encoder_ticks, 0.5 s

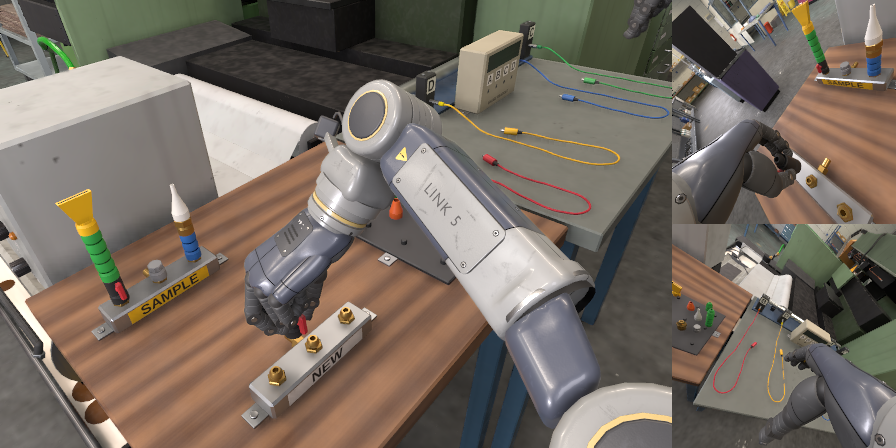R joints -55 81 52 106 -64 -101 -36, 493 -131 1160, 0 0 -100, 100 0 0, 96, tips 15 -12 123, 21 106 124, 4 106 125, -13 107 122, -28 104 102. L joints 63 67 -71 79 26 -98 80, 517 503 982, 0 -1 -100, -23 -97 1, 14, tips 15 -32 124, 23 -62 125, 6 -60 125, -10 -43 56, -22 -42 51. Torso joints 619. Base. Camera 181 642 1369, 68 -42 -60, -56 -83 -5
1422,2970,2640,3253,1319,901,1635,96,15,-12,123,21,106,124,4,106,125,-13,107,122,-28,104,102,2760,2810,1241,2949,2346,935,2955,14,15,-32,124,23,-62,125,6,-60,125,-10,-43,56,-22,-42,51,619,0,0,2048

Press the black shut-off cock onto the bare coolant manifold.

1424,2972,2639,3251,1318,900,1634,96,15,-12,123,21,106,124,4,106,125,-13,107,122,-28,104,102,2815,2803,1237,2940,2340,978,2915,0,17,-49,118,22,-53,122,6,-50,121,-10,-43,56,-21,-42,51,618,0,0,2048
